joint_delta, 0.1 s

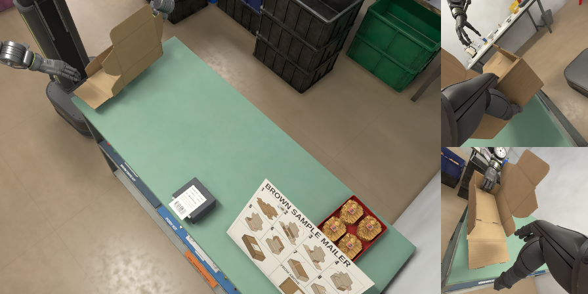R joints 101 73 -107 107 110 -40 -27, 511 -257 988, 9 11 -99, 63 77 14, 81, tips 12 -11 103, 18 88 105, 3 90 105, -11 90 102, -24 88 86. L joints 85 44 -104 82 128 -55 -76, 520 151 876, 0 -3 -100, 11 99 -3, 3, tips 13 -32 104, 17 -48 105, 3 -47 105, -10 -46 102, -24 -44 91. Torso joints 715. Base. Camera 1518 -568 2084, -29 39 -88, 75 66 4

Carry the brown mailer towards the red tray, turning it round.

R500502500500501500498500t500500500i500502500m500500500r500500500l500501499 L500501501503500502500497t502462475i498526485m501512494r501503498l501502499 B500528474
